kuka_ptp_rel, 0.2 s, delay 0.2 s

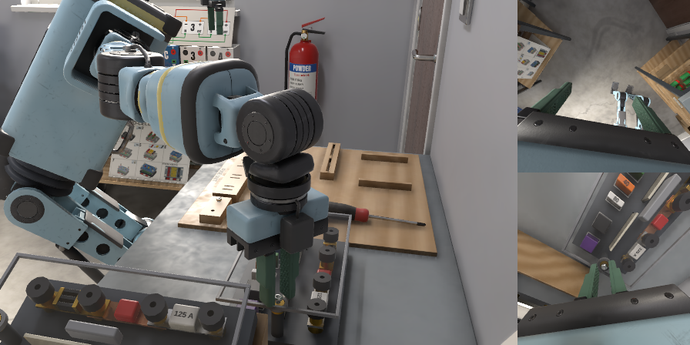R joints 89 97 -61 37 -86 91 -165, 204 -867 888, 0 -1 -100, 96 28 0, 19. L joints 12 119 37 112 121 -92 37, 418 369 1046, 0 0 -100, 0 -100 0, 110. Torso joints 336. Base. Camera 31 -1338 1255, 28 88 -39, 95 -30 0

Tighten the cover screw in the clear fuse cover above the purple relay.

R: PTP_REL {A1 -1.13, A2 0.15, A3 0.51, A4 0.09, A5 0.59, A6 -0.24, A7 17.30}
R: GRIP(0.3)
